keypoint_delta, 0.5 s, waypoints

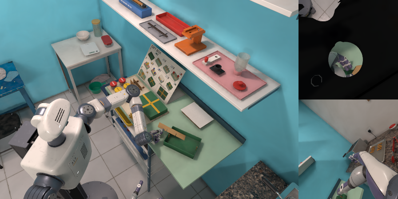R 14 979 345, 68 -3 74, 73 -8 -68, 96, tips 15 -12 123, 21 106 124, 4 106 125, -13 107 122, -28 104 102. L 90 1187 807, 81 17 56, 32 -93 -17, 16, tips 15 -31 125, 24 -62 125, 7 -62 126, -10 -40 66, -21 -39 59. Camera 1248, 1 74 68, 100 -1 0

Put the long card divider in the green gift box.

R500500501501500499500500498 L521503515499505500501496499t500500500i500500500m500500500r500500500l501500499
